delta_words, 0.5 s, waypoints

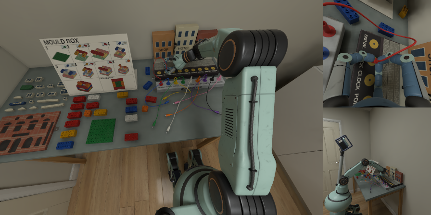R 27 502 586, -72 67 17, 15 -8 98, 6, tips 0 -14 133, 8 5 130, -5 8 131. Base. Camera 552, 0 87 50, 100 0 0

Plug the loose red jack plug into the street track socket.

R right 1 down 5 tipnear 1 ccw 1 tipright 8 close 6t500510494i493495495m506491493 B500500500
